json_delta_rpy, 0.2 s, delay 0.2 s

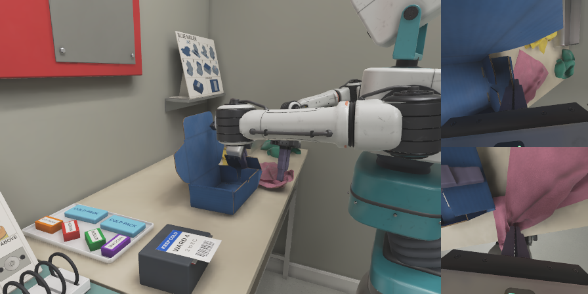R 399 -205 36, -5 28 -96, -33 -91 -25, 3. L 534 -163 72, 9 -60 -79, 12 -79 61, 2. Base. Camera 74 784 429, 50 -83 -27, -85 -52 3

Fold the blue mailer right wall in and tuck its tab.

{"right": {"position": {"x": 6.9, "y": -28.3, "z": 27.0}, "rotation": {"roll": -1.7, "pitch": -1.0, "yaw": -4.1}, "grip": 0.00}, "left": {"grip": 0.19}}
